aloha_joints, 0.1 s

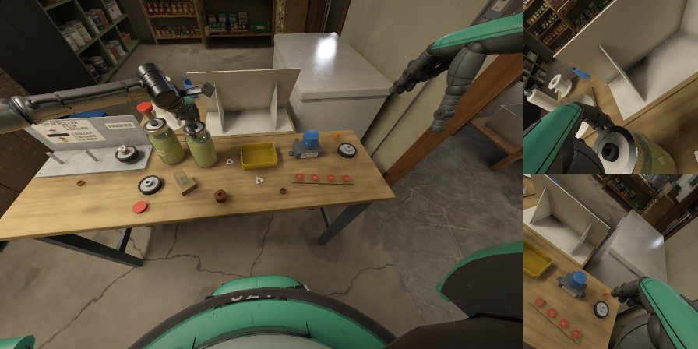R joints 24 73 20 135 78 -101 38, 375 -313 380, 0 0 -100, 100 0 0, 96, tips 15 -12 123, 21 106 124, 4 106 125, -13 107 122, -28 104 102. L joints 94 42 -98 90 56 -60 62, 616 166 170, -1 0 -100, -100 -5 1, 68, tips 15 -5 124, 23 -88 125, 6 -88 125, -10 -42 56, -22 -41 51. Torso joints 270. Base. Camera 118 -8 555, 59 -7 -81, -10 -99 1
[1.641, 0.736, -1.714, 1.570, 0.983, -1.051, 1.088, 0.71, 0.015, -0.005, 0.124, 0.023, -0.088, 0.125, 0.006, -0.088, 0.125, -0.010, -0.042, 0.056, -0.022, -0.041, 0.051, 0.411, 1.266, 0.343, 2.353, 1.363, -1.770, 0.660, 1.00, 0.015, -0.012, 0.123, 0.021, 0.106, 0.124, 0.004, 0.106, 0.125, -0.013, 0.107, 0.122, -0.028, 0.104, 0.102, 0.270, 0.000, 0.000, 0.000]

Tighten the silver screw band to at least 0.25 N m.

[1.636, 0.794, -1.719, 1.518, 1.247, -0.819, 0.535, 0.55, 0.016, -0.025, 0.123, 0.023, -0.080, 0.125, 0.006, -0.081, 0.124, -0.011, -0.042, 0.056, -0.022, -0.041, 0.051, 0.411, 1.268, 0.338, 2.351, 1.360, -1.766, 0.660, 1.00, 0.015, -0.012, 0.123, 0.021, 0.106, 0.124, 0.004, 0.106, 0.125, -0.013, 0.107, 0.122, -0.028, 0.104, 0.102, 0.270, 0.000, 0.000, 0.000]
